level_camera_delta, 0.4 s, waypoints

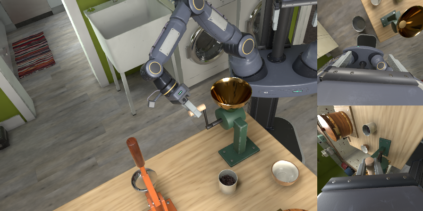R 12 749 658, 61 70 -37, -35 65 67, 22. L 360 528 803, 0 100 0, -100 0 10, 110. Camera 1874, -12 72 69, 99 17 0

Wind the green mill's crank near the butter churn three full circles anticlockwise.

R470550559501499500498 L499500500500500500500
